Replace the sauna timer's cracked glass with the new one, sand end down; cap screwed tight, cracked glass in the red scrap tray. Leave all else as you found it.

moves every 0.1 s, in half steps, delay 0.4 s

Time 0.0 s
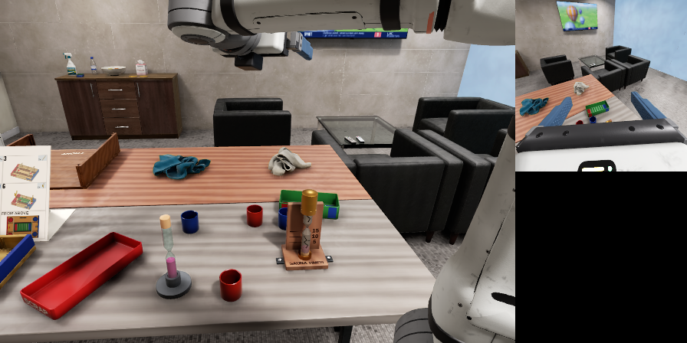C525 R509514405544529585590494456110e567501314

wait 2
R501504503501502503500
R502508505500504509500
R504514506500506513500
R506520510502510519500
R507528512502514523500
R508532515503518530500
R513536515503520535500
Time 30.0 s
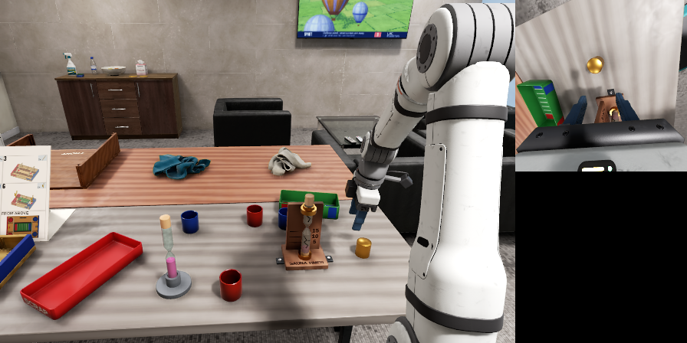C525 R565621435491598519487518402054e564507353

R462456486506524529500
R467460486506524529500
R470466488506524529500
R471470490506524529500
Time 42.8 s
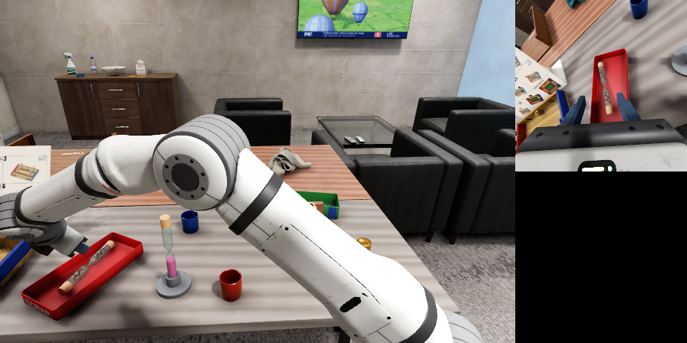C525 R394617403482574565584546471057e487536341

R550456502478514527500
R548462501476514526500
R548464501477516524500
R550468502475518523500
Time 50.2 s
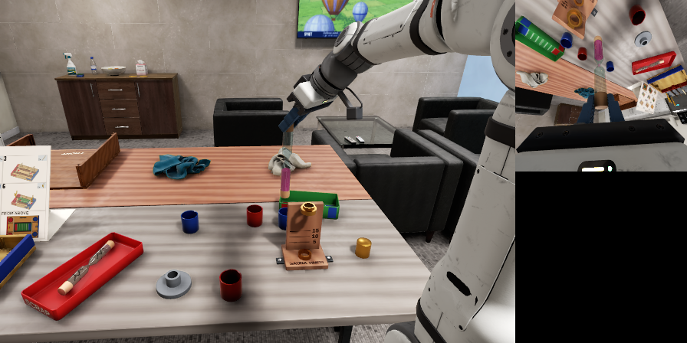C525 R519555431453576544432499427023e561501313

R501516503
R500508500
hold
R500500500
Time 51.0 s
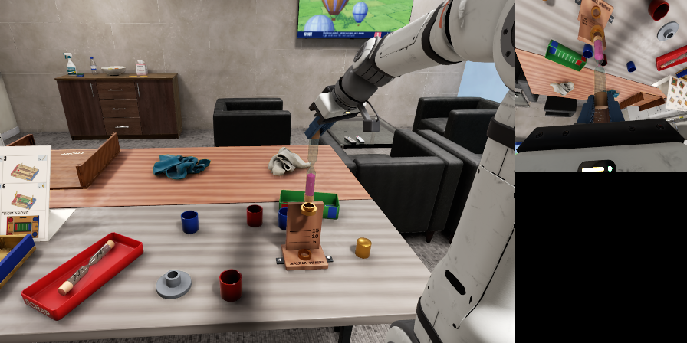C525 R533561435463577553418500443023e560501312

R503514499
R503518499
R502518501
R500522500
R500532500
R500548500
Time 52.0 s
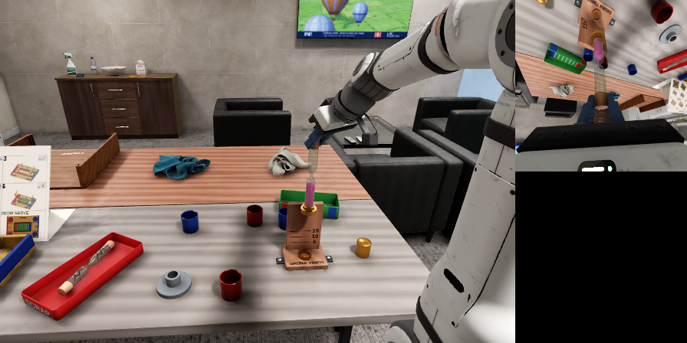C525 R533569435463577553418500443023e560501314

R502576501
R502576501
R500570500
R500554500
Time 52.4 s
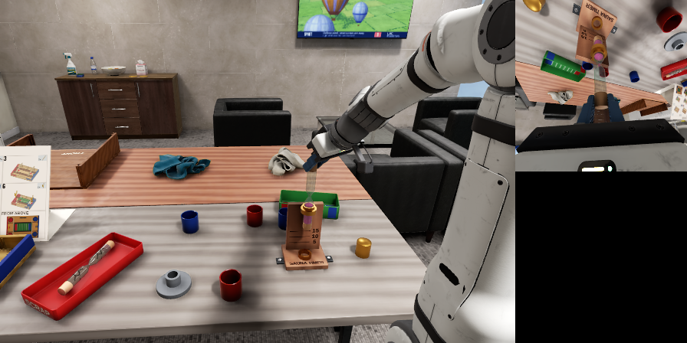C525 R533585435463577553418500443023e560501319

R502538501
R502524501
R500520500
R500516500
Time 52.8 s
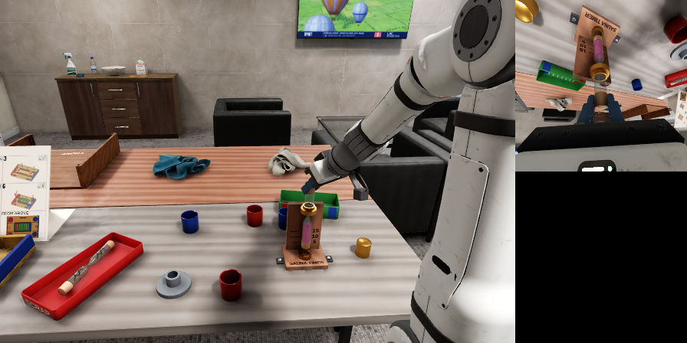C525 R533600435464577553418500443023e559501327

R500514500
hold
R502502501
hold
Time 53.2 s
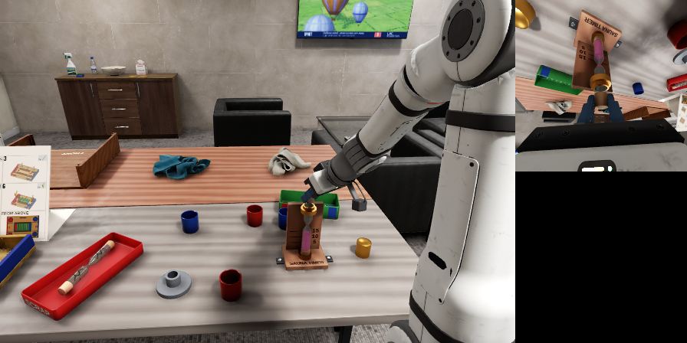C525 R533606435463577553418500443023e559501332

hold
R501502503500500500522
hold
hold
hold
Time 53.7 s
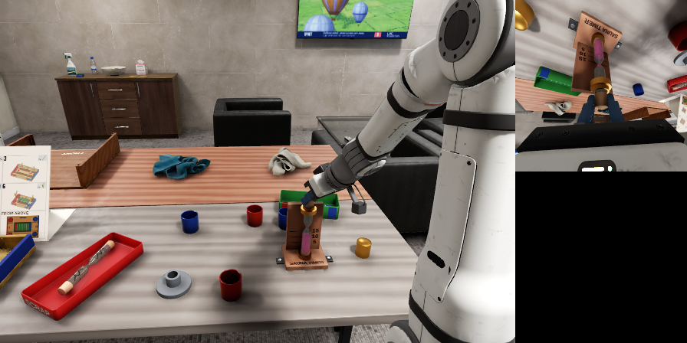C525 R533607435463576553418500443023e559502333

hold
R499498497
R503492495
R508482488
R525470481500498496530
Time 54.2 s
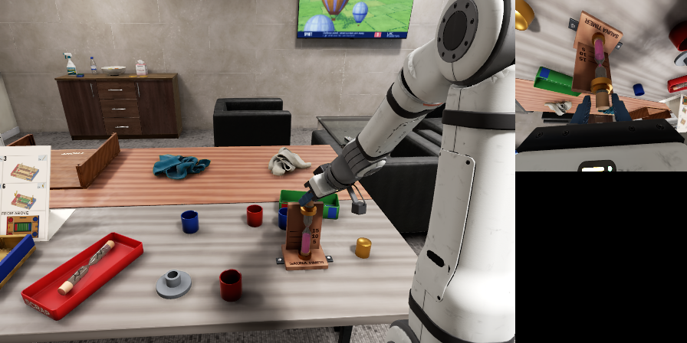C525 R533608436463577553418500443042e559502334

R546462478501492489500
R563472491500486482500
R570494507499480475500
R571514524499476470500
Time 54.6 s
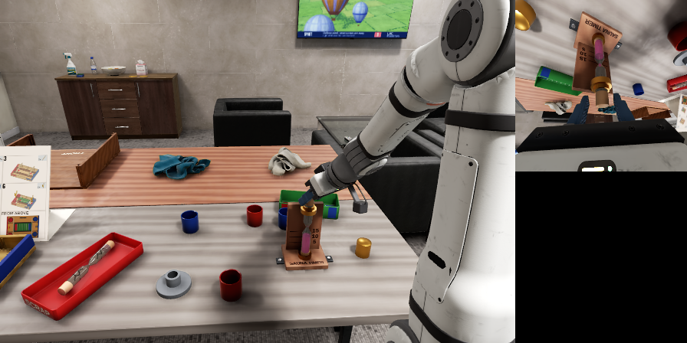C525 R534606434463576553418500443045e559501331

R569522527500474469500
R565524523497474470500
R559528520495474469500
R556532518494476471500
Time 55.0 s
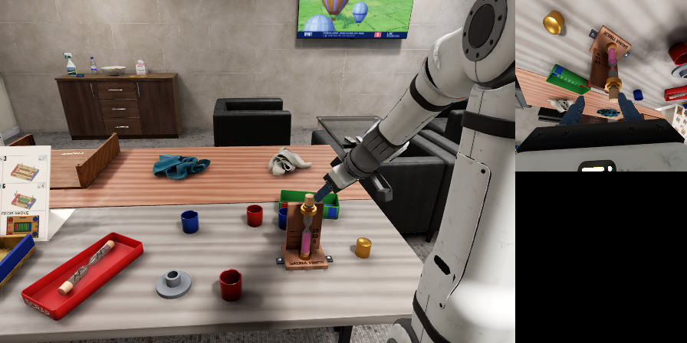C525 R546601432468581550424510435066e560501326

R550534516492476471500
R547536514489474472500
R543540512487474471500
R539544510485474475500
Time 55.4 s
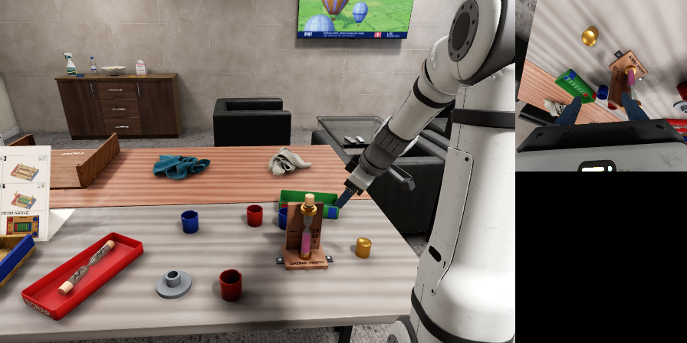C525 R560606438477587543442523422075e562502336

R532548507482474478500
R529552505478474481500
R523556502477474482500
R518558500478474487500
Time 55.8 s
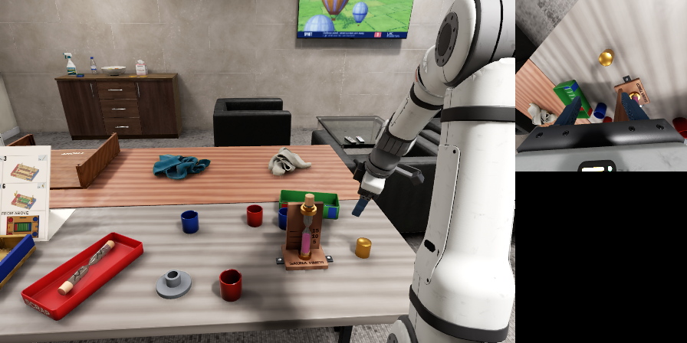C525 R570614441489594533464527411075e565505346

R511558496475476492500
R506550496478480496500
R503534499485486499500
R501518498493492501500
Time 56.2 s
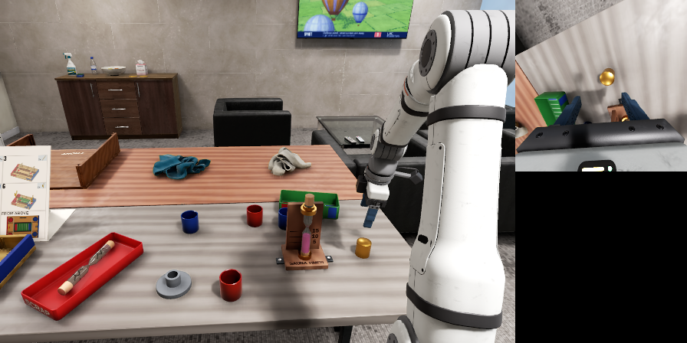C525 R576625442498599517486517402075e567509359

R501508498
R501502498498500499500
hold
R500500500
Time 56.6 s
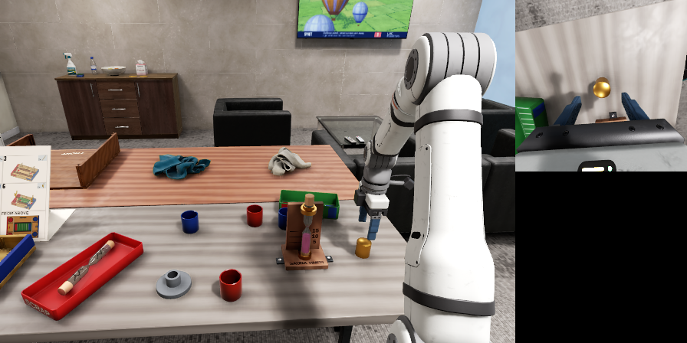C525 R578635442500600502501502400075e568515370

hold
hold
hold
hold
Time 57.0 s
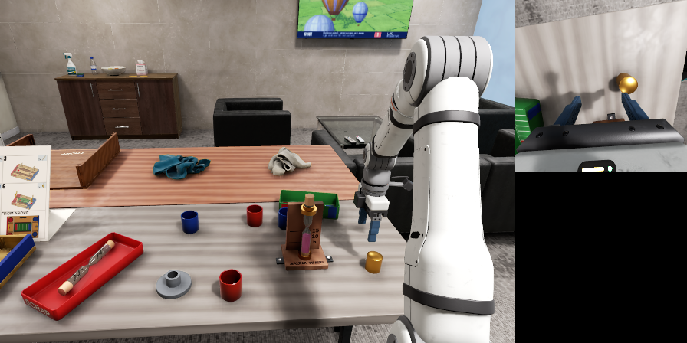C525 R578636441500600500503500400075e568516371

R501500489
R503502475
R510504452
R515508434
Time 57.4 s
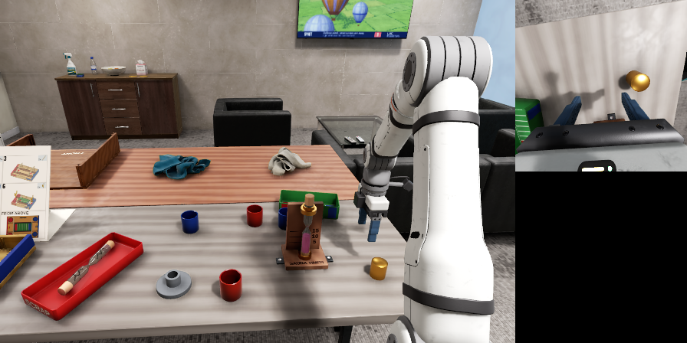C525 R578636441500600500503500400075e568516371

R515508425
R514508427
R508506446
R505504467
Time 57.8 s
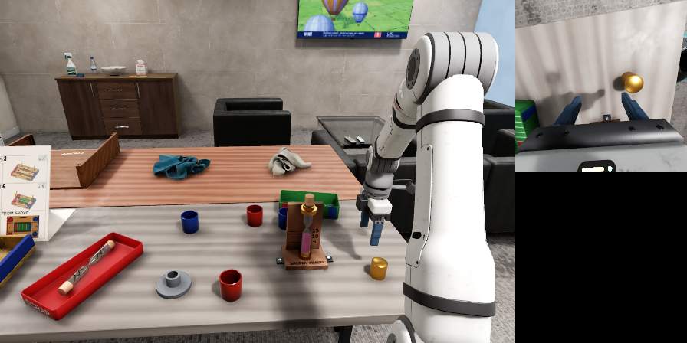C525 R579637436500600500502500400075e568514368

R503502484
hold
R501500498
hold
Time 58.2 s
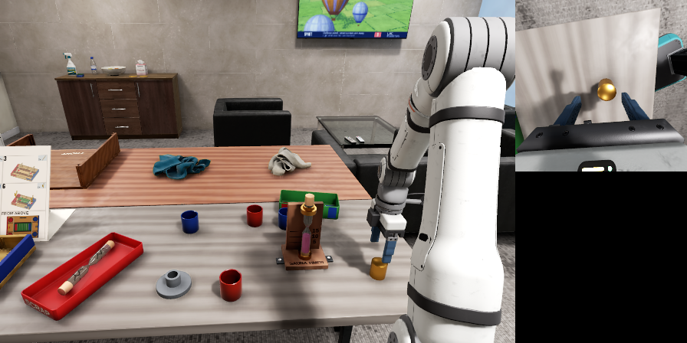C525 R582638422500600500503500400075e569510360

hold
hold
R497514501500500500481
R497530501
R497542501
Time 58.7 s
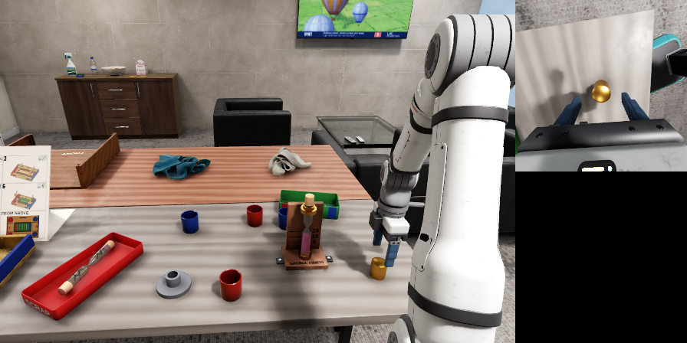C525 R582639419500600500503500400075e569510359

R498546499
R500542500
R500532500
R500518500
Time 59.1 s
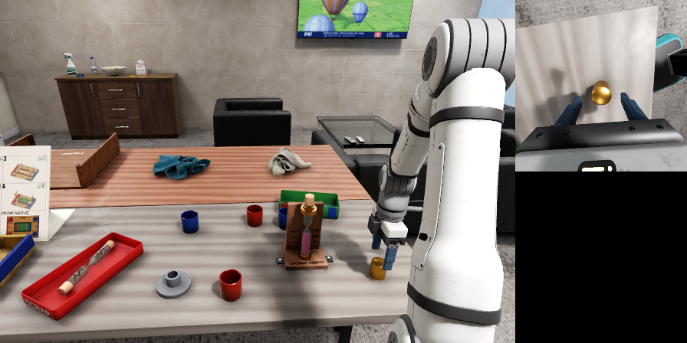C525 R582643420500600500503500400067e570511361

hold
hold
R500498500500500500460
R501500498500500500460
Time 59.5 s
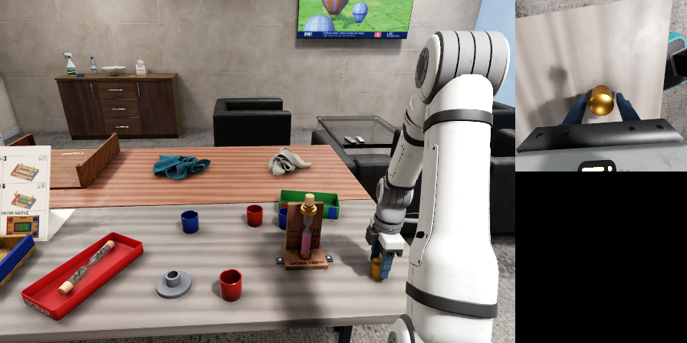C525 R582651419500600500503500400056e571515368

R500500500500500500460
R500500500500500500460
R500500500500500500460
R500500500500500500490
R500500500500500500490
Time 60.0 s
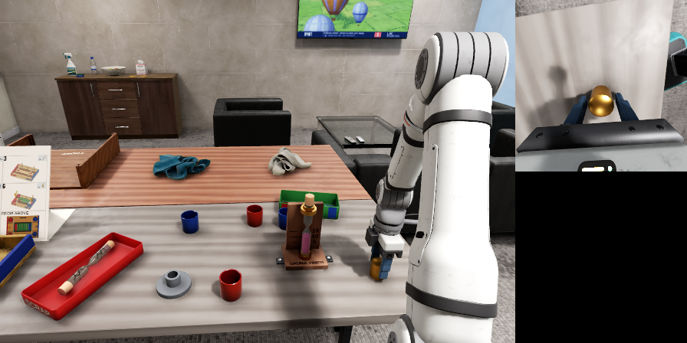C525 R582651419500600500503500400048e571515368

R500500500500500500490
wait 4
R500488500500494500500
R500472500500488500500
R501448498500478500500
R501428498500470500500
R500414500500464500500
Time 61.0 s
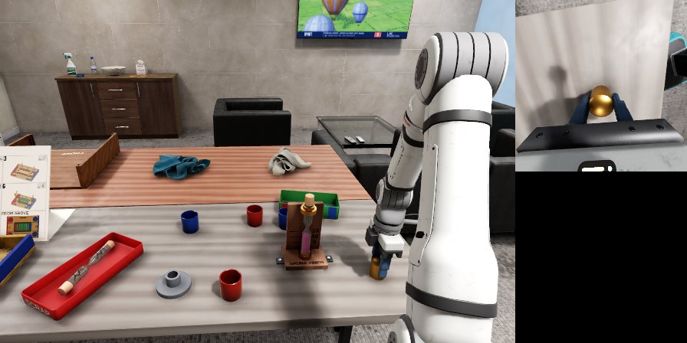C525 R582651419500600500503500400041e571515369

R500410500500462500500
R500410500500462500500
R500410500500462500500
R500410500500460500500
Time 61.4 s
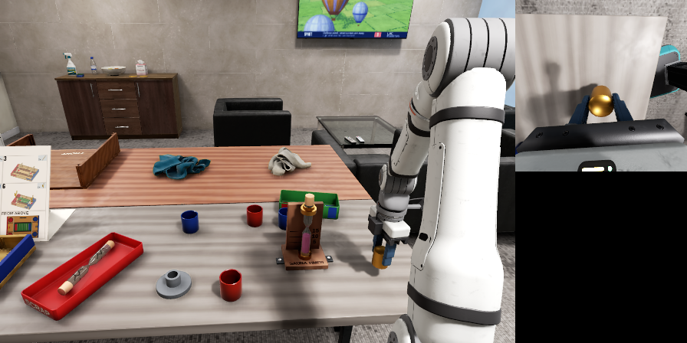C525 R582639419500600500521500402041e570511361

R500412500500460500500
R497414501500462500500
R493416501498462499500
R487422505498462499500
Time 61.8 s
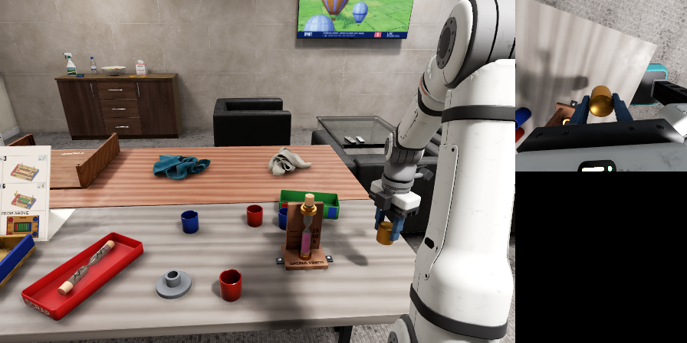C525 R582620419500600500548500412041e567505348

R479430507500462500500
R469440509500462500500
R454450513500462500500
R437468520499462502500
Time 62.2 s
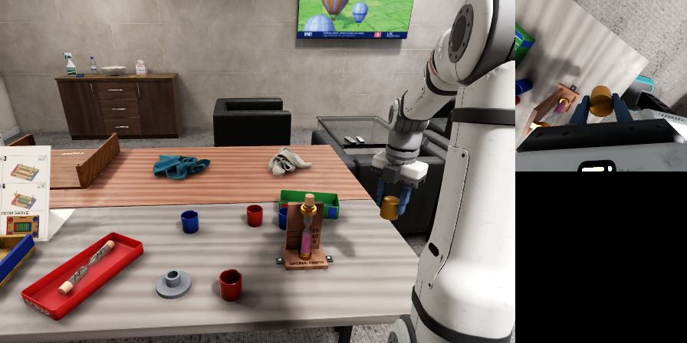C525 R581602420500600500571500430041e564503338

R421482526499460502500
R408492529500460500500
R401498529500462500500
R398500530502462501500
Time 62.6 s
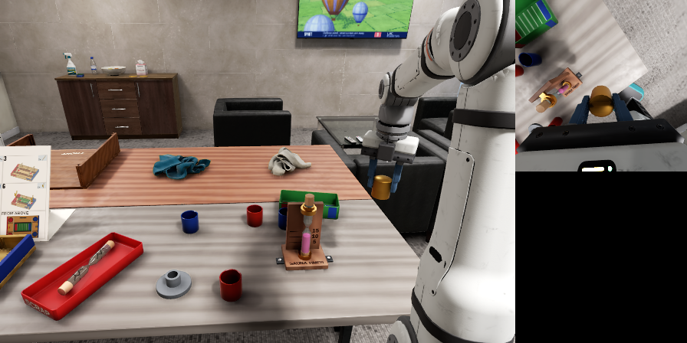C525 R573590422501600500588500452041e562502334

R400504531501462503500
R408514529499466502500
R421526524499472502500
R453530515500482500500
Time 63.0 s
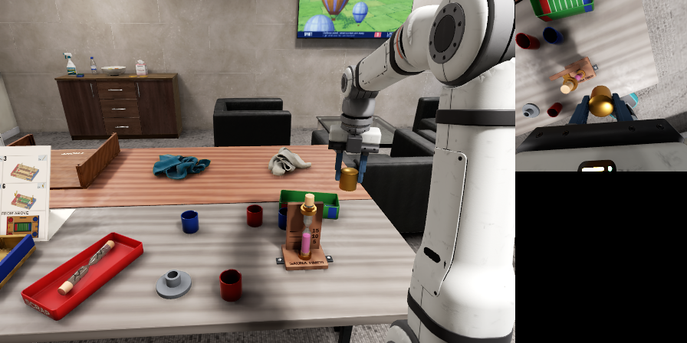C525 R553588428501600500598499480041e559503338

R484526506
R500518500
R502508501
R500502500
